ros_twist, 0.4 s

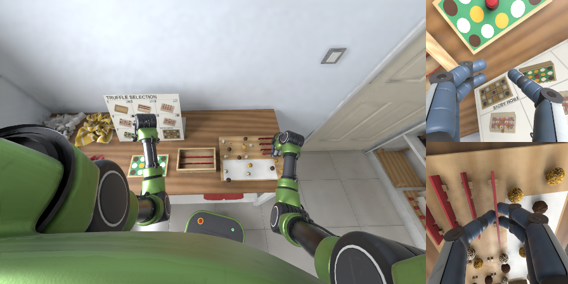R 580 -237 855, -10 -3 -99, -96 -26 10, 0, tips 0 -8 145, 12 7 147, -12 7 147. L 453 449 942, 0 0 -100, 39 92 0, 32, tips 0 25 145, 12 -24 146, -12 -24 147. Base. Camera 98 16 1709, 48 11 -87, 23 -97 0

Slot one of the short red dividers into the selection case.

right_twist: {linear: {x: -0.034, y: 0.140, z: 0.070}, angular: {x: -0.04, y: -0.03, z: 0.53}}
right_gripper: {position: 0.000}
right_thumb: {thumb_x: 0.000, thumb_y: 0.000, thumb_z: 0.000}
right_index: {index_x: 0.000, index_y: 0.000, index_z: 0.000}
right_middle: {middle_x: 0.000, middle_y: 0.000, middle_z: 0.000}
left_twist: {linear: {x: 0.000, y: 0.000, z: 0.000}, angular: {x: 0.00, y: 0.00, z: 0.00}}
left_gripper: {position: 0.032}
left_thumb: {thumb_x: 0.000, thumb_y: 0.000, thumb_z: 0.000}
left_index: {index_x: 0.000, index_y: 0.000, index_z: 0.000}
left_middle: {middle_x: 0.000, middle_y: 0.000, middle_z: 0.000}
cmd_vel: {linear: {x: 0.000, y: 0.000}, angular: {z: 0.000}}
